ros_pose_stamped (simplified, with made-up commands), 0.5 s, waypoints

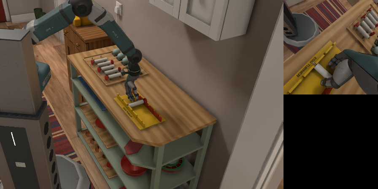R 176 -517 53, -49 -36 -80, 65 46 -60, 49, tips 15 13 125, 21 78 126, 4 76 125. Base. Camera -1063 -580 976, 81 1 -59, 6 -100 6
pose: {position: {x: 0.1757, y: -0.5174, z: 0.0529}, orientation: {x: -0.435, y: -0.842, z: 0.286, w: 0.142}}
gripper: {position: 0.0489}
thumb: {thumb_x: 0.0152, thumb_y: 0.0133, thumb_z: 0.1246}
index: {index_x: 0.0212, index_y: 0.0784, index_z: 0.1259}
middle: {middle_x: 0.0041, middle_y: 0.0759, middle_z: 0.1254}
base: {forward: 0.0000, left: 0.0000, turn_left: 0.000}

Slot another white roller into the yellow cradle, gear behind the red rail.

pose: {position: {x: 0.2635, y: -0.4632, z: 0.1095}, orientation: {x: -0.426, y: -0.847, z: 0.285, w: 0.139}}
gripper: {position: 0.0665}
thumb: {thumb_x: 0.0152, thumb_y: 0.0054, thumb_z: 0.1245}
index: {index_x: 0.0211, index_y: 0.0871, index_z: 0.1257}
middle: {middle_x: 0.0041, middle_y: 0.0877, middle_z: 0.1252}
